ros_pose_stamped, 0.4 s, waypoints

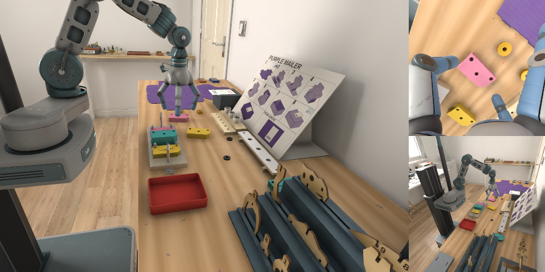R 476 240 863, 0 -1 -100, 99 -17 0, 94, tips 0 -56 157, 124 0 138, 0 57 158, -124 0 138. Base. Camera 357 -639 1186, 23 86 -46, 97 -23 5
pose: {position: {x: 0.4760, y: 0.2402, z: 0.8632}, orientation: {x: 0.763, y: 0.646, z: -0.003, w: 0.001}}
gripper: {position: 0.0940}
thumb: {thumb_x: 0.0000, thumb_y: -0.0563, thumb_z: 0.1574}
index: {index_x: 0.1242, index_y: 0.0000, index_z: 0.1379}
middle: {middle_x: 0.0000, middle_y: 0.0568, middle_z: 0.1575}
ring: {ring_x: -0.1243, ring_y: 0.0000, ring_z: 0.1376}
base: {forward: 0.0000, left: 0.0000, turn_left: 0.000}

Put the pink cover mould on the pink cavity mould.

pose: {position: {x: 0.4767, y: 0.2398, z: 0.8232}, orientation: {x: 0.774, y: 0.633, z: 0.001, w: 0.000}}
gripper: {position: 0.0948}
thumb: {thumb_x: 0.0000, thumb_y: -0.0565, thumb_z: 0.1574}
index: {index_x: 0.1234, index_y: 0.0000, index_z: 0.1372}
ring: {ring_x: -0.1240, ring_y: 0.0000, ring_z: 0.1379}
base: {forward: -0.0001, left: 0.0000, turn_left: 0.000}
